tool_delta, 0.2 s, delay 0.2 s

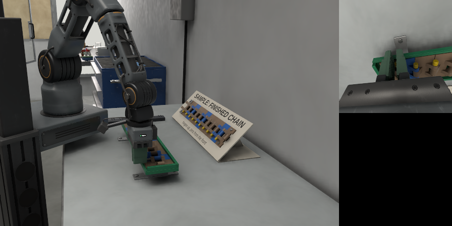R -78 390 831, -1 100 0, -29 0 96, 8. Base. Camera 459, 1 29 96, 100 -2 0

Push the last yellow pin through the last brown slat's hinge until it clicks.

R481499500500499500492 B500500500
